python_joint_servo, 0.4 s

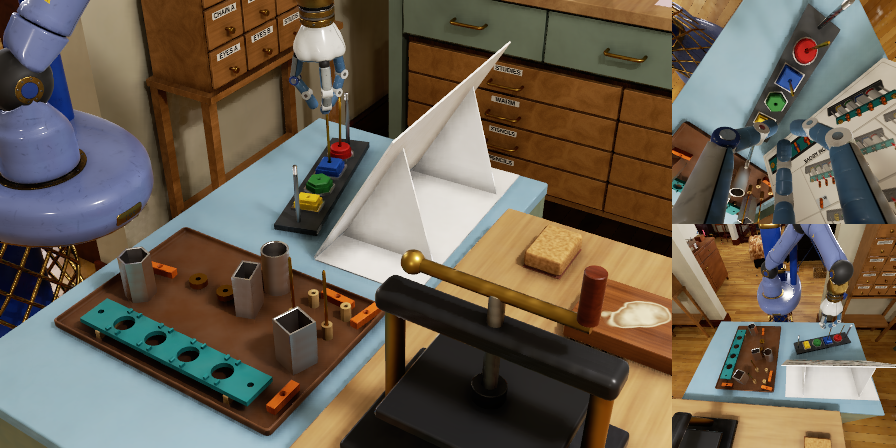R joints -70 37 -46 86 28 68 4, 454 325 982, 2 1 -100, 96 28 2, 18, tips 0 -17 147, 14 8 146, -14 8 146. Torso joints 504. Base. Camera 1264 -802 1660, -48 68 -56, 83 56 -3
arm.servo_j([-1.224, 0.647, -0.805, 1.495, 0.484, 1.187, 0.066])
arm.gripper.move(0.018)
arm.move_thumb(0.000, -0.017, 0.147)
arm.move_index(0.014, 0.008, 0.146)
arm.move_middle(-0.014, 0.008, 0.146)
torso.move(0.504)
base.move(0.000, 0.000, 0.000)

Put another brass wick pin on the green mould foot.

arm.servo_j([-1.041, 0.618, -0.823, 1.533, 0.473, 1.187, -0.144])
arm.gripper.move(0.023)
arm.move_thumb(0.000, -0.020, 0.147)
arm.move_index(0.017, 0.010, 0.146)
arm.move_middle(-0.017, 0.010, 0.146)
torso.move(0.505)
